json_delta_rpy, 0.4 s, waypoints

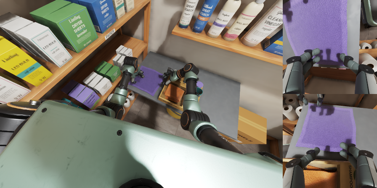R 614 -39 88, 14 58 -80, 99 -12 9, 51, tips 0 -35 146, 12 34 147, -12 34 147. L 576 172 74, 23 -10 -97, -89 39 -25, 51, tips 0 34 145, 12 -33 147, -12 -34 147. Base. Camera 116 17 728, 44 12 -89, 26 -97 0

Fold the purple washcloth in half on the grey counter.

{"right": {"position": {"x": 3.1, "y": 33.7, "z": -17.8}, "rotation": {"roll": -0.9, "pitch": 0.2, "yaw": -1.6}, "thumb": {"thumb_x": 0.0, "thumb_y": -0.7, "thumb_z": -0.2}, "index": {"index_x": 0.0, "index_y": 0.1, "index_z": 0.0}, "middle": {"middle_x": 0.0, "middle_y": 1.1, "middle_z": 0.0}}, "left": {"position": {"x": 80.4, "y": 23.7, "z": -5.6}, "rotation": {"roll": 19.5, "pitch": 0.7, "yaw": -6.5}, "grip": 0.41, "thumb": {"thumb_x": 0.0, "thumb_y": 0.4, "thumb_z": -0.2}, "index": {"index_x": 0.0, "index_y": -0.5, "index_z": -0.3}, "middle": {"middle_x": 0.0, "middle_y": 0.5, "middle_z": 0.2}}, "base": {"forward": 0.1, "left": -0.4, "turn_left": 0.0}}
